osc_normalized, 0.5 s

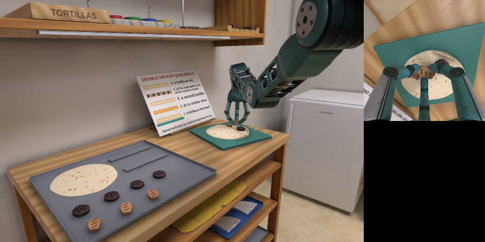R 475 -467 60, 0 1 -100, -41 91 1, 26, tips 0 -21 152, 18 11 152, -19 11 152. Base. Camera 13 546 384, 59 -76 -28, -79 -61 -3

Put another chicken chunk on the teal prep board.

[0.001, -0.020, -0.123, 0.000, 0.000, 0.000, 0.85, 0.000, 0.000, 0.000, 0.000, 0.000, 0.000, 0.000, 0.000, 0.000, 0.000, 0.000, 0.000]
